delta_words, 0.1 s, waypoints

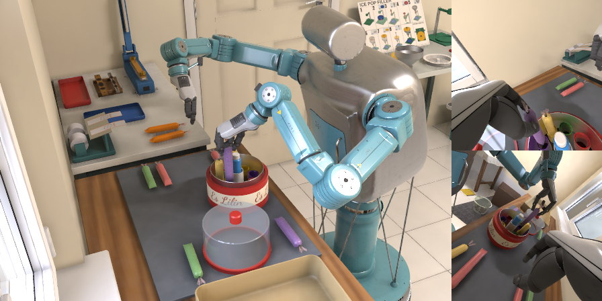R -147 719 1434, -1 100 0, 28 0 -96, 16, tips 15 25 124, 16 69 126, 6 44 74. L -26 709 1209, -14 93 33, 93 2 36, 10, tips 15 -29 125, 15 -64 126, 7 -44 69. Base. Camera 928, -2 51 86, 100 4 0

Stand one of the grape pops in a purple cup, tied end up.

R right 0 close 1t500499500i500499500m500500500 L down 25 near 1 tipaway 0 close 10t500495499i500505499m500500500 B500500500
